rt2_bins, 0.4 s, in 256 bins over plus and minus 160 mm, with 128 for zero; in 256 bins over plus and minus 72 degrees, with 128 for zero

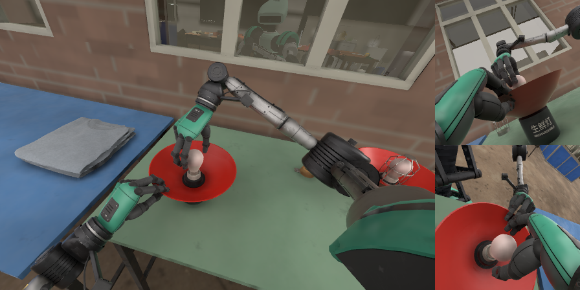R 494 -213 166, -1 0 -100, -33 94 0, 72, tips 15 3 125, 24 90 126, 7 90 126, -10 40 66, -21 39 60. L 459 -106 116, 29 -88 -38, -21 33 -92, 0, tips 15 -43 123, 24 -51 125, 6 -54 124, -10 -43 56, -22 -42 51. Base. Head -32 28. Camera 153 -48 489, 66 -46 -59, -52 -85 9

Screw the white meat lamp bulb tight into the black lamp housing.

0 127 128 126 128 128 128 148 128 140 128 128 115 128 128 113 128 128 128 128 128 128 128 128 128 128 128 128 128 255 128 128 128 128 128 128 128 128 128 128 128 128 128 128 128 128 128 128 128 128
